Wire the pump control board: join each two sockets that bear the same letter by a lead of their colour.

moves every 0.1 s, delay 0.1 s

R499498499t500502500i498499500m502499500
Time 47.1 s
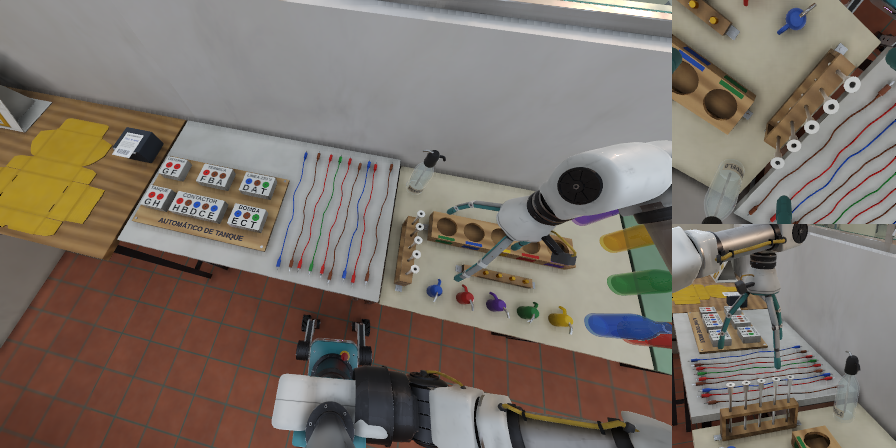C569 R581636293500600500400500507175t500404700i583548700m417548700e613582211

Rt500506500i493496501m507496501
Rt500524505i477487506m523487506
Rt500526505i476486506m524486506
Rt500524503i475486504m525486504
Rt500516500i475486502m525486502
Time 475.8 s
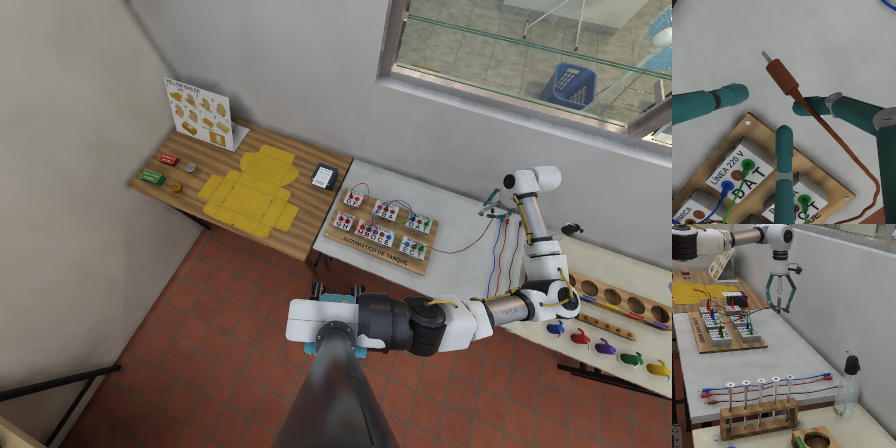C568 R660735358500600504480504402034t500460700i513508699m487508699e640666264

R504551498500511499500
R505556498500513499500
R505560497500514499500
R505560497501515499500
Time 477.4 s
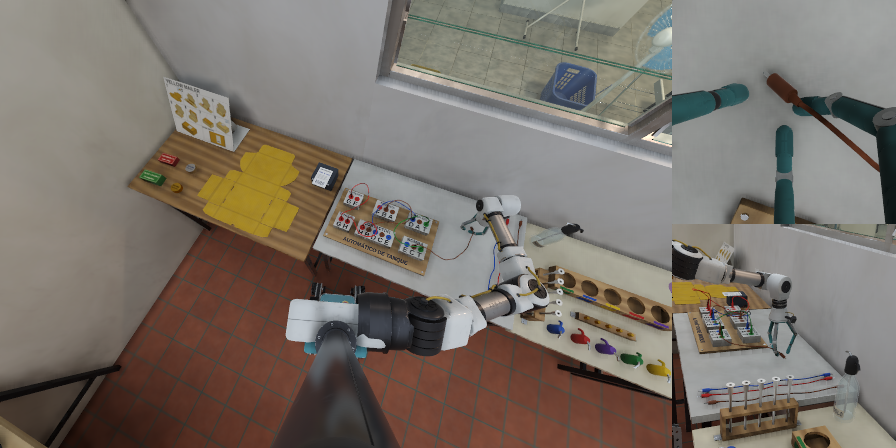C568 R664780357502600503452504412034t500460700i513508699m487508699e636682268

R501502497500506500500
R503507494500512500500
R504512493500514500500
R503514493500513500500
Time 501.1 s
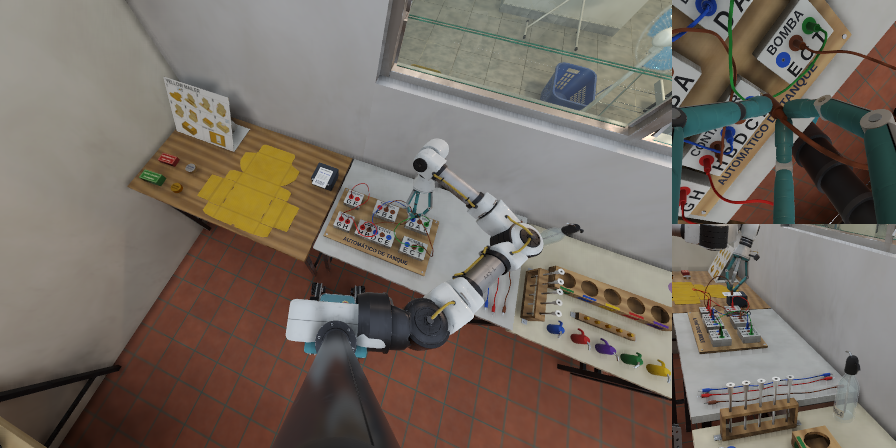C568 R577730354502591459480460410008t500482700i507502700m495503699e624661305

R456543503
R473556500
R484562497500500500500
R488561491
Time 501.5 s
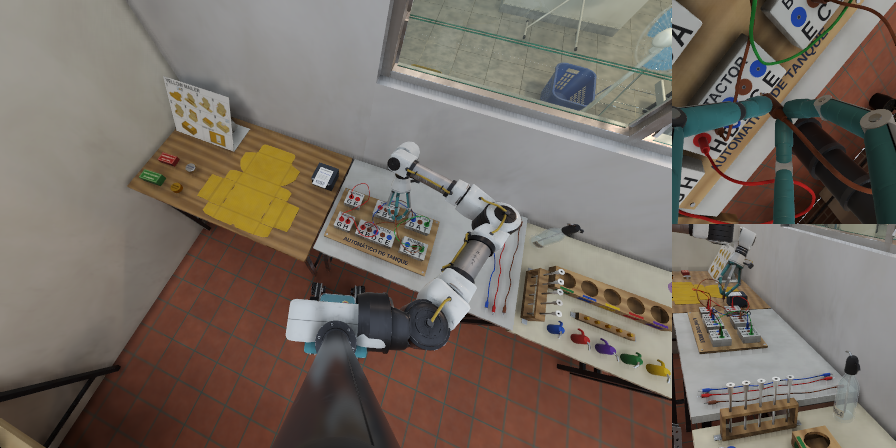C569 R562742354503586450484451414008t500482700i507502700m495503699e613661317

R486552485e495526499
R481535478e499517497
R480519477e501509497
R485507483
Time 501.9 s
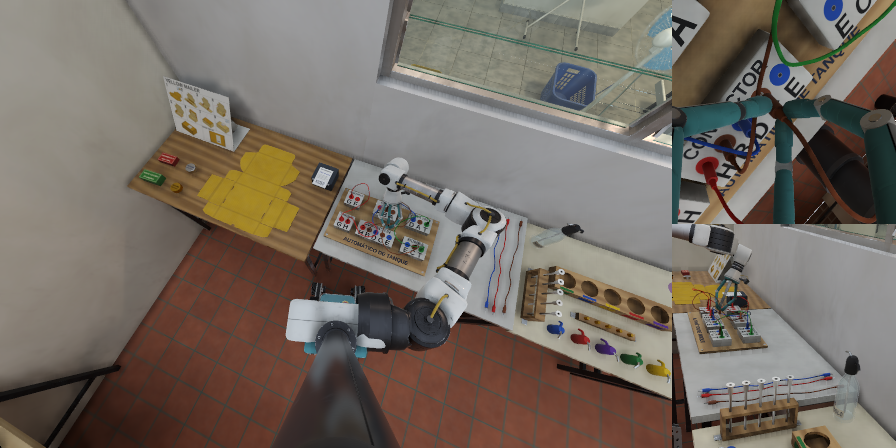C569 R558760350503586450484451414008t500482700i507502700m495503699e611670318

hold
hold
hold
hold
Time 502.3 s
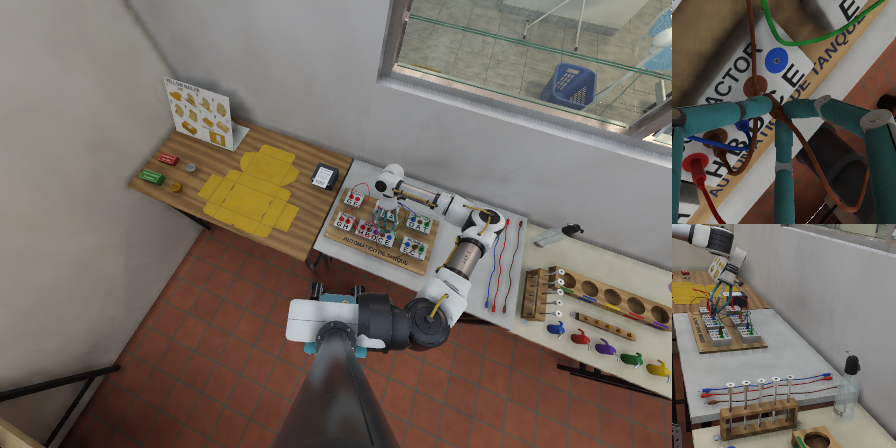C568 R555762346503587450484451414008t500482700i507502700m495503699e611670317

hold
hold
hold
hold
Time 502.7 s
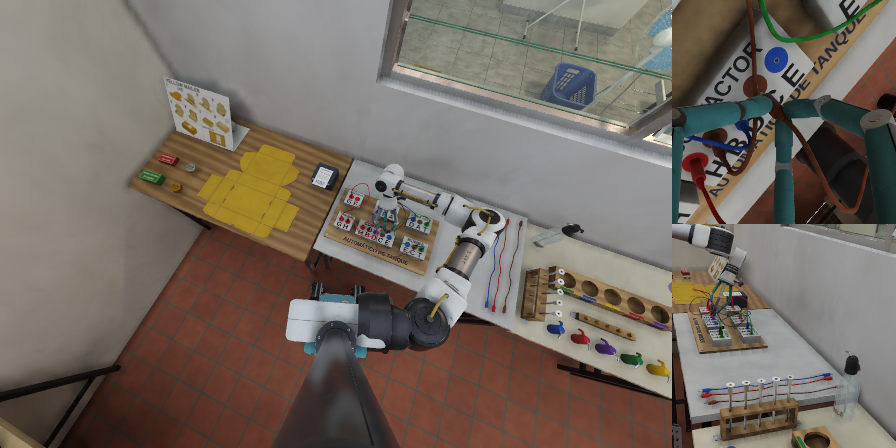C568 R554762346503587450484451414008t500482700i507502700m495503699e611670317

hold
R499500499502500500500
R500502499503500501500
R500504498503500501500
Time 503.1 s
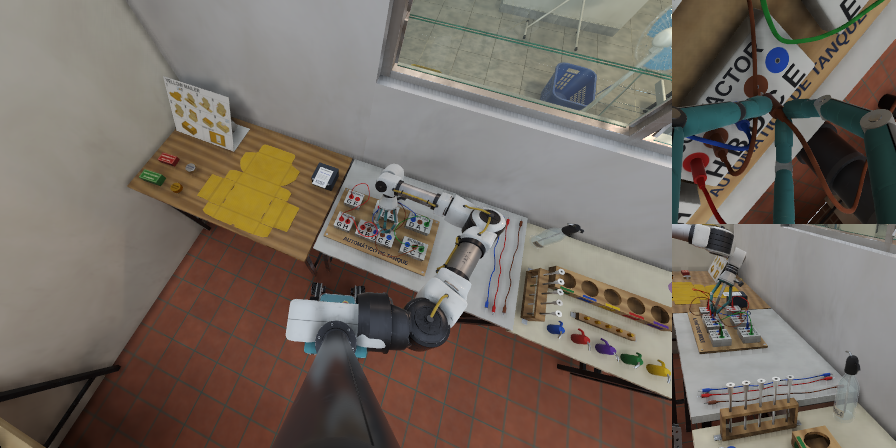C568 R554762347503587451484452414008t500482700i507502700m495503699e611670317

R500505497503500501500
R499505498
R499504499
R499504498501500500500
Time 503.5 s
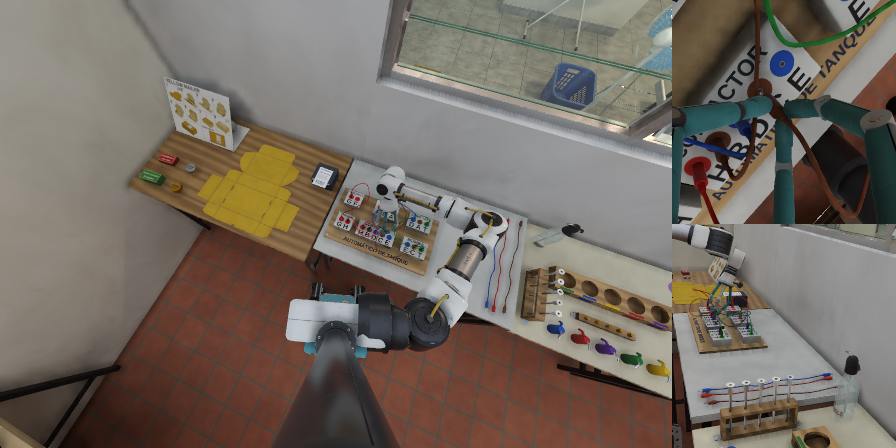C568 R555765346502589454484454412008t500482700i507502700m495503699e613671316

R498503498
R498503497
R498502497
R498503498
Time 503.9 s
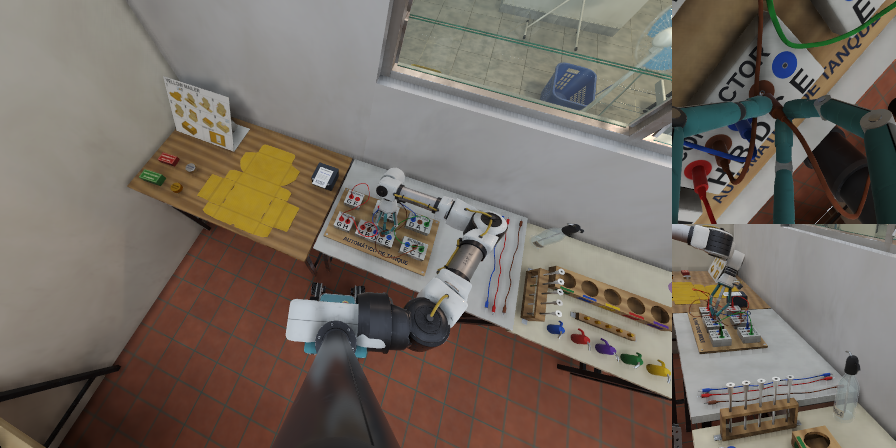C568 R555766346502589454484455412008t500482700i507502700m495503699e613672315

R499503499
hold
hold
hold
R499499498507499500500
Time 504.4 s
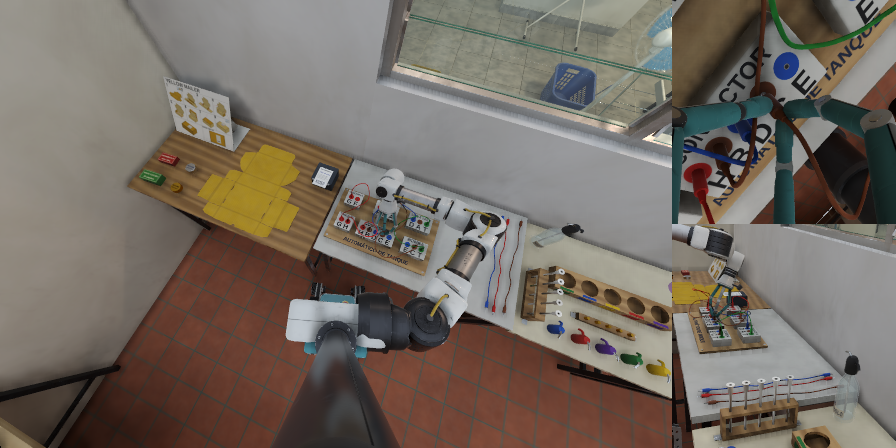C568 R555767346502589454484455412008t500482700i507502700m495503699e613673315

R500497497513499501500
R500497496518499501500t500505500i498502500
R500497495520499501500i496503500m502495499
R499497495520499501500t500506499i494503499
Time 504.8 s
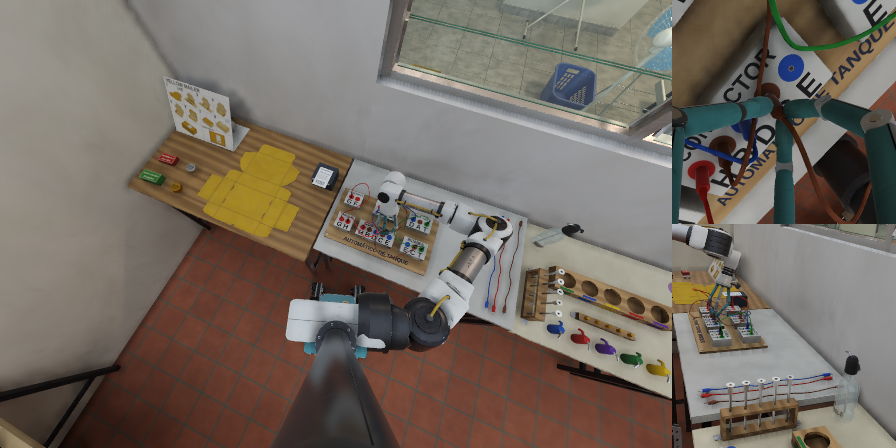C568 R555767346502593464486465408007t500483700i507502700m496503699e617672311

R499497495519499501500t500508498i494501499
R499497496517500501500t500508497i498499499
R499497496516500501500t500508497i500497499
R499498496514500501500
